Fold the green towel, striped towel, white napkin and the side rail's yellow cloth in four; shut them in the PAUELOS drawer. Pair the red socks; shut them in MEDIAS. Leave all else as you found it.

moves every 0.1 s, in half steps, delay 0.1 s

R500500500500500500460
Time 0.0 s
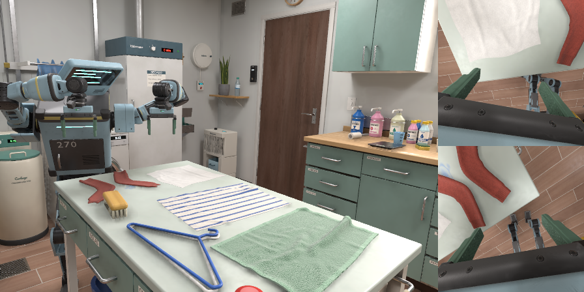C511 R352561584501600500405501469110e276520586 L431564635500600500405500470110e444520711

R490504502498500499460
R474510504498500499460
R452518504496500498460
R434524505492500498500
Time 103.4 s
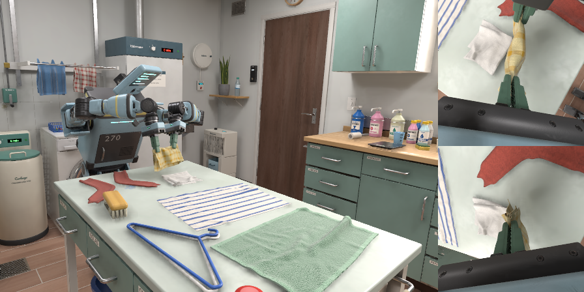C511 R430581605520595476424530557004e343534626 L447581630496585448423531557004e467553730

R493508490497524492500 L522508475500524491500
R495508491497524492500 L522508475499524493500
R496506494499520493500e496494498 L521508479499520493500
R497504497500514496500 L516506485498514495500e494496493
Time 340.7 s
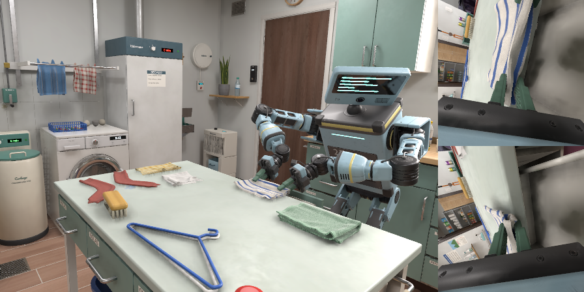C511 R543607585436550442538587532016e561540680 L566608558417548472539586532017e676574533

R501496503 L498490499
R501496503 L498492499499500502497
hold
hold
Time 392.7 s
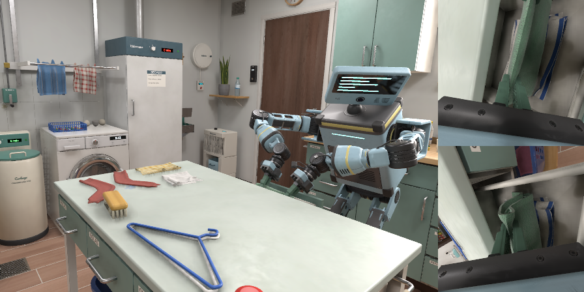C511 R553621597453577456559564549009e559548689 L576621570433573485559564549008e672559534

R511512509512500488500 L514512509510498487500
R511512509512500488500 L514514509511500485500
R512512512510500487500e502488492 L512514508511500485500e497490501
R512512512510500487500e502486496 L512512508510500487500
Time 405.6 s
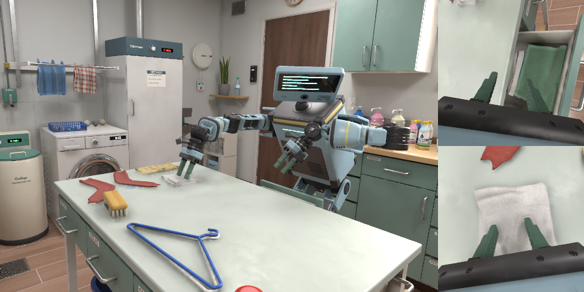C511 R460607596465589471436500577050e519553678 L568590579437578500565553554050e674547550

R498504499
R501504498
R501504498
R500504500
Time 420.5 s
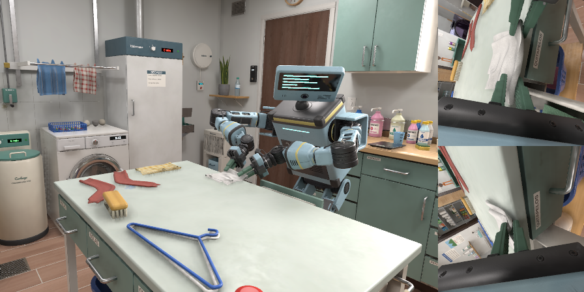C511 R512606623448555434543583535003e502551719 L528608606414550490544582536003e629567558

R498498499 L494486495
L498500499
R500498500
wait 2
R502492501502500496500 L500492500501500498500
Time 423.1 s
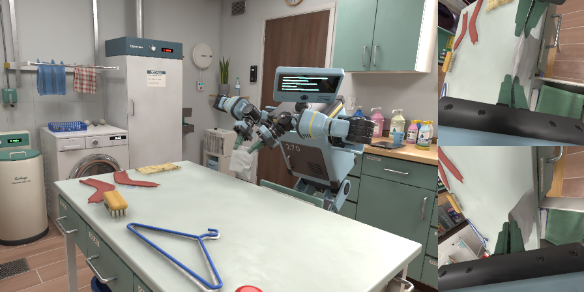C511 R524576615464577447560562550003e509527711 L539576597428569501560563550002e643541554

R529486485505500494500 L530486483505500494500
R530492483504500495500 L530492483505500494500
R529496480504500495500 L529496480505498494500
R530500478504502495500 L530500478503500495500
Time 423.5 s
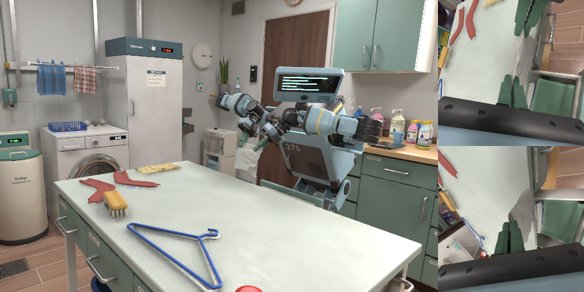C511 R530573611467580450563558553003e511525704 L545573594431572503563558552002e649541552

R532502479e516490470 L532502479502500496500e535498492
R532502479502500496500e515490472 L532502479503500497500e537498495
R529502480502500496500 L529502480503500497500
R529504480502500496500 L530504478502500496500
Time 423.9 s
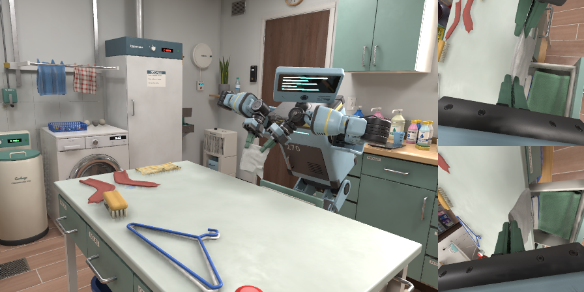C511 R537573607470582452565555553003e515523698 L552573589432573505564555553002e657541551

R532504479503500497500 L530504478502500496500
R532504479 L532504479502500496500
R530504478502500496500 L532504479503500497500
R529506480502500496500 L529504480503500497500
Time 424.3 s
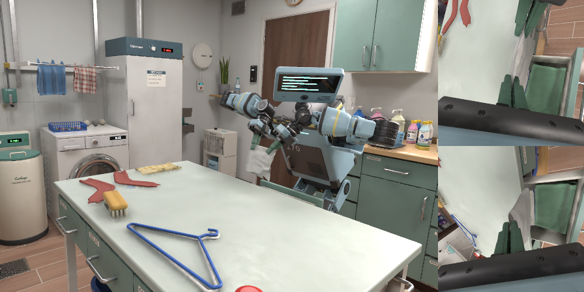C511 R543574602471584454566553554003e518523691 L558574585434575506565553554002e665543550

R529506480503500497500 L527506479503500495500
R527508479 L528508478
R527510479501500498500 L528512478503500497500
R524516480 L526518481
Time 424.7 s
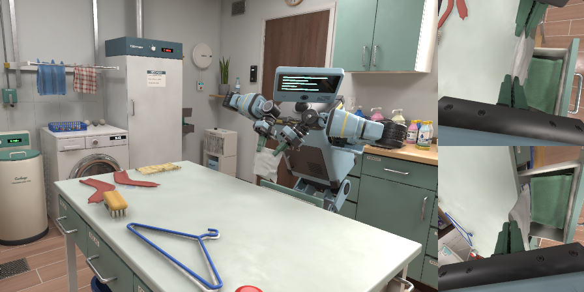C511 R549576598473585455567550555003e522524684 L564575580436576507566551555002e672545550

R522520481501500498500 L522522481
R518526484 L519524482
R517528486 L516528483
R515530487 L513530486
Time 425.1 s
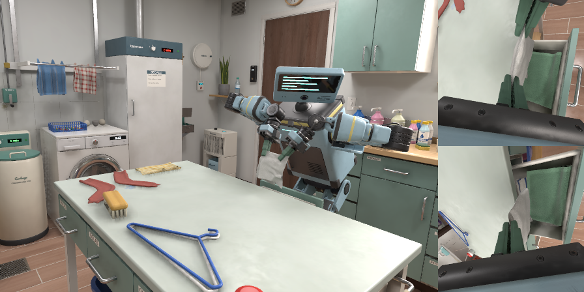C511 R554580594473586456567549555003e524527679 L569580576436576508567550556002e678549550

R509532489 L509532489e519506502
R502534490497498503500 L503534488497500503500
R494534489495498506500e504508491 L496532489493500506500
R490532489495500506500 L490534489495500506500
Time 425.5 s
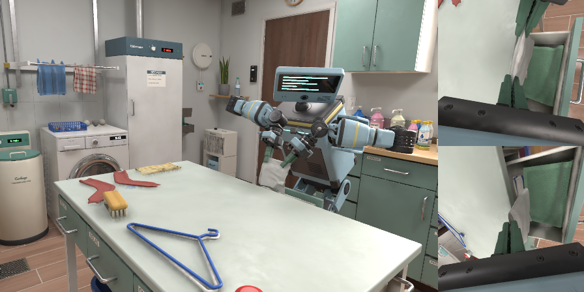C511 R556586591473585455566551555003e525529677 L570586574435576507566551555002e680550551

R487530490495500506500 L486530487495500506500
R483530490494500508500 L484530488495500506500
R483530490494500508500 L483530490494500508500
R484530488492500507500 L485530489494500508500
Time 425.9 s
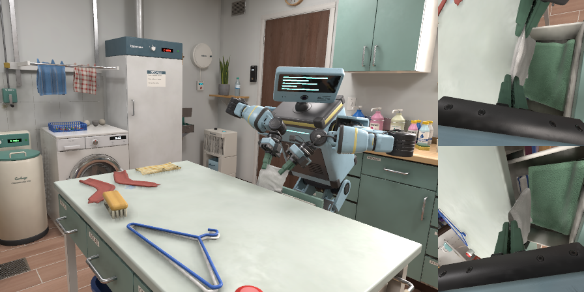C511 R552594589468581451563557552003e526533675 L567594571431573504563557552002e679554550

R485528489492500507500 L485530489492500507500
R489524491495500506500 L487524490492500507500
R490516493496500505500 L491516491495500506500
L495506496
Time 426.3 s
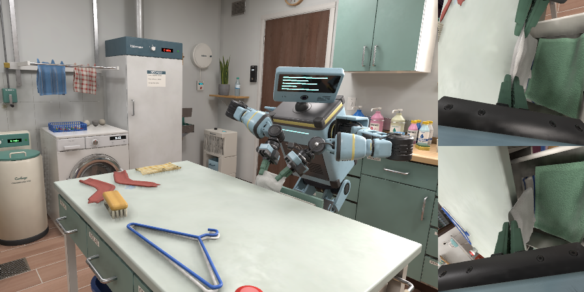C511 R550599587464577447560562550003e525535674 L565599569428569500560563549002e679556550

R498502499499500502500 L498502499
hold
hold
hold
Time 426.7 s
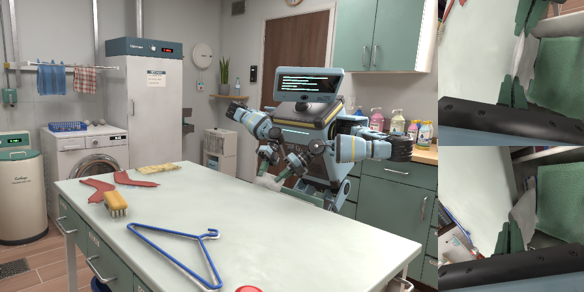C511 R549600586463576446559564549003e525536674 L564600568427568500559564549002e678557550

R500504500 L500502500499500502500
R500508500499500502500 L500506500
R500512500 L500512500499500502500
R500516500499500502500 L500516500
R500518500498500504500 L500518500499500502500
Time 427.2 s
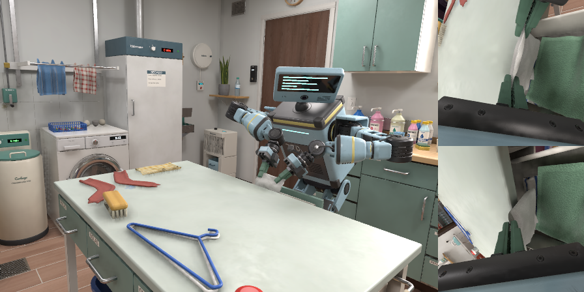C511 R549602586462575446559565549003e526537673 L564602568426567499558565548002e679558550

R502516501 L501518498498500504500
R502516501497500503500 L503518499498500504500
R501516503 L502516501
R503516503 L501516503497500501500
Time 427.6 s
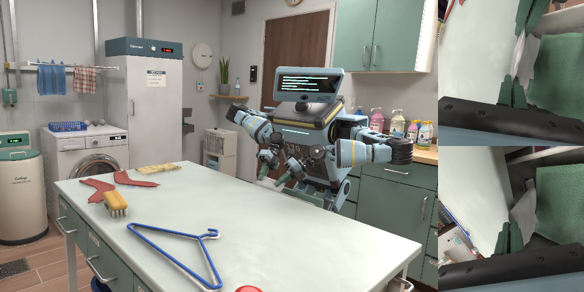C511 R549606586460573444557567548003e526540672 L564606568424565499557567548002e679560550

R503516503499502502500 L503516503497500501500
R505516504 L506516505499500502500
R508516506499500502500 L508514506499500502500
R509514509501500498500 L510514507500500500500
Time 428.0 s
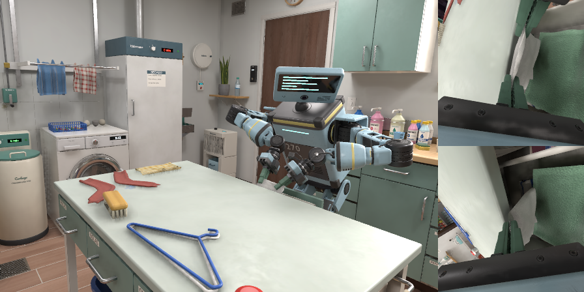C511 R550609587459572444557568547003e526541672 L565609569424565498556568547002e680562550

R509512509503500497500 L510512507502498496500
R511510509504500495500 L512512508504500495500
R513510510504500495500e503498497 L513512510504500495500
R513510510 L513510510503500495500e507494499
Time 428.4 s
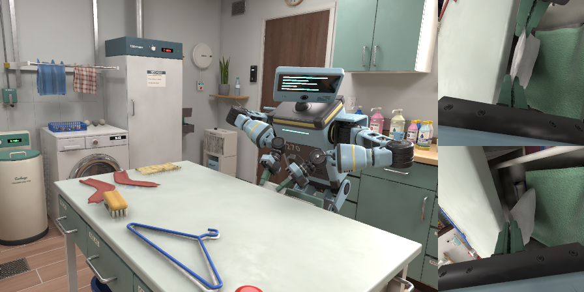C511 R553612589461574446558566548003e526542671 L567612571425566499558566548002e681563551

R511510509502500496500 L513510510503500495500e504496500
R510512511504500495500 L511508509504500495500e504494500
R510512511505500494500 L511512509504500495500
R513512510505500494500 L512512508504500495500
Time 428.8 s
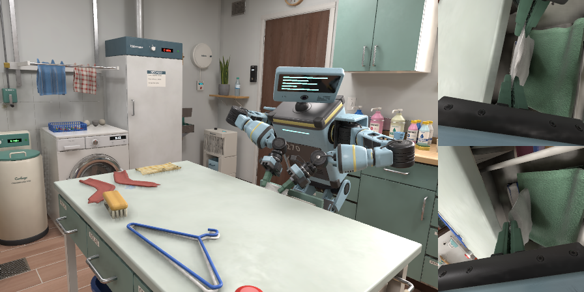C511 R555614591463577447560563550003e526543671 L570614573427569501560563550002e682562551

R513512510505500494500 L513512510505500494500
R511512509505500494500 L513512510505500494500
R511512509504500495500 L511512509505500494500
R511512509504500495500 L512514508505500494500
